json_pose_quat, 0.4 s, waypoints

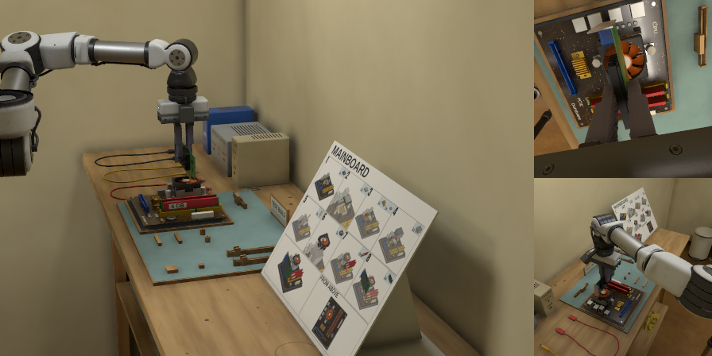R 644 197 151, 1 0 -100, 100 0 1, 12. Camera 226 -1751 728, 29 91 -31, 95 -30 0
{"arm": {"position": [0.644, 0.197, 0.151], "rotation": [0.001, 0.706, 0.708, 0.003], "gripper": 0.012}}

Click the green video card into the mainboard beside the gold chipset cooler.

{"arm": {"position": [0.555, 0.198, 0.121], "rotation": [0.001, 0.707, 0.708, -0.001], "gripper": 0.000}}
